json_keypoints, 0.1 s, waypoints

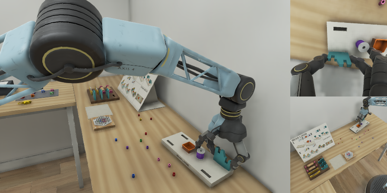R 841 -419 66, 10 -1 -99, 9 100 0, 63, tips 0 -45 175, 30 95 176, 0 42 177, -30 98 175. Base. Camera 283 -665 529, 56 73 -40, 80 -61 2
{"arm": {"points": [829.0, -417.8, 185.8, 837.2, -460.5, 66.5, 844.9, -377.7, 66.3], "thumb": [0.0, -44.7, 175.4], "index": [30.3, 94.8, 176.0], "middle": [0.0, 41.8, 177.4], "ring": [-30.3, 98.4, 175.2]}, "base": [0.0, 0.0, 0.000]}

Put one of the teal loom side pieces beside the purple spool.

{"arm": {"points": [828.7, -417.5, 182.4, 837.0, -452.9, 62.9, 843.4, -384.1, 62.9], "thumb": [0.0, -39.2, 174.4], "index": [30.3, 94.5, 176.2], "middle": [0.0, 32.2, 175.8], "ring": [-30.3, 98.8, 175.1]}, "base": [-0.5, 0.0, 0.000]}
